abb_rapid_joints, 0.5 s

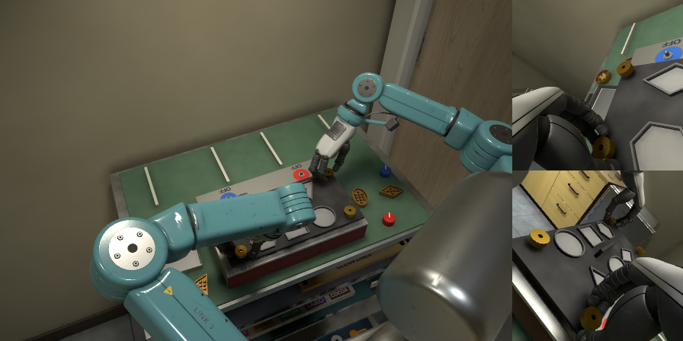R joints 104 23 -80 61 119 -83 -64, 592 -91 938, 0 0 -100, -21 98 0, 29, tips 15 25 124, 24 69 126, 7 69 125. L joints 133 32 -112 125 85 -101 141, 466 188 936, 0 1 -100, -59 -81 0, 29, tips 16 -25 124, 24 -69 125, 7 -69 125. Torso joints 188. Base. Camera 14 309 1683, 64 -23 -73, -37 -93 -3
T_ROB_R: MoveAbsJ [104.5,23.5,-80.4,61.3,119.2,-82.6,-64.3], vmax, fine, tool0;
T_ROB_R: g_MoveTo 28.9;
T_ROB_R: Set_thumb [14.7,24.9,123.9];
T_ROB_R: Set_index [24.4,68.9,125.6];
T_ROB_R: Set_middle [6.8,68.6,125.5];
T_ROB_L: MoveAbsJ [133.5,31.7,-111.6,125.3,85.1,-101.4,141.2], vmax, fine, tool0;
T_ROB_L: g_MoveTo 28.9;
T_ROB_L: Set_thumb [15.6,-24.8,124.3];
T_ROB_L: Set_index [24.2,-68.9,125.1];
T_ROB_L: Set_middle [6.6,-68.6,125.4];
Set_torso [187.6];
Set_base [0.0,0.0,0.0];

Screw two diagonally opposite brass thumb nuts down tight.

T_ROB_R: MoveAbsJ [104.9,15.8,-79.8,47.5,121.0,-94.7,-82.7], vmax, fine, tool0;
T_ROB_R: g_MoveTo 29.0;
T_ROB_R: Set_thumb [14.3,24.8,123.6];
T_ROB_R: Set_index [24.4,69.0,125.6];
T_ROB_R: Set_middle [6.8,68.5,125.4];
T_ROB_L: MoveAbsJ [136.7,25.8,-116.6,118.5,95.1,-101.3,152.8], vmax, fine, tool0;
T_ROB_L: g_MoveTo 28.8;
T_ROB_L: Set_thumb [15.7,-24.7,124.4];
T_ROB_L: Set_index [24.2,-68.1,125.1];
T_ROB_L: Set_middle [6.7,-68.7,125.4];
Set_base [-0.1,0.0,0.0];
